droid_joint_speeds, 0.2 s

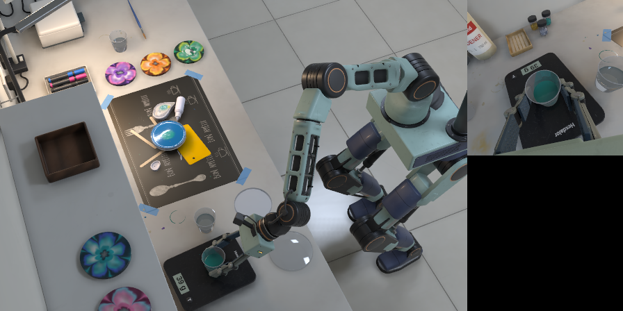R joints -1 59 44 82 -105 54 -76, 746 231 56, 73 -15 -67, -21 -98 0, 58. Torso joints 236. Camera 975 1023 1732, -20 -54 -82, -93 37 -2

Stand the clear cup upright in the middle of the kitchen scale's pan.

[0.00, 0.00, 0.00, 0.00, 0.00, 0.00, 0.00, 0.50, 0.000]
